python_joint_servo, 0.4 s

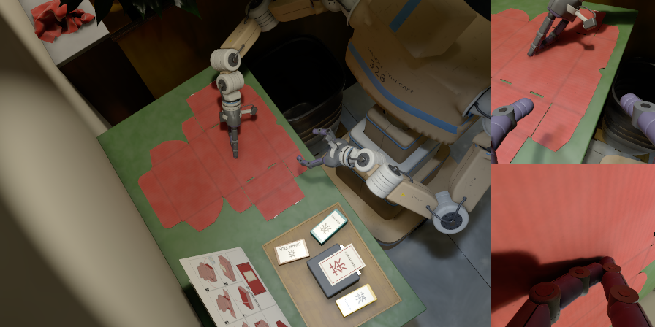R joints 34 48 -33 85 -57 -15 28, 499 -311 863, 48 41 -78, 26 78 57, 0, tips 0 21 140, 0 34 158. L joints 45 15 -57 111 -54 -33 157, 351 -95 989, 24 -81 -53, -96 -28 0, 82, tips 0 53 146, 0 -46 147. Torso joints 539. Base. Camera 737 372 2549, -13 -34 -93, -73 66 -14
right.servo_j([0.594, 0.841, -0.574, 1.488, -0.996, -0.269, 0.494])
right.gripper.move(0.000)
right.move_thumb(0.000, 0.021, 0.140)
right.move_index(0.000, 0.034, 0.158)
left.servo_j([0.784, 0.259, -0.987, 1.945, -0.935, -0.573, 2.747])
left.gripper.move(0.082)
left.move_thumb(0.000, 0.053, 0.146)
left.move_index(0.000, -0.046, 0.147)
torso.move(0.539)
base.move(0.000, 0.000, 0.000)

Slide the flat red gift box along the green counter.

right.servo_j([0.513, 0.854, -0.567, 1.583, -0.953, -0.310, 0.526])
right.move_thumb(0.000, 0.033, 0.130)
right.move_index(0.000, 0.014, 0.154)
left.servo_j([0.762, 0.299, -0.976, 1.958, -0.925, -0.547, 2.722])
left.gripper.move(0.062)
left.move_thumb(0.000, 0.040, 0.146)
left.move_index(0.000, -0.037, 0.147)
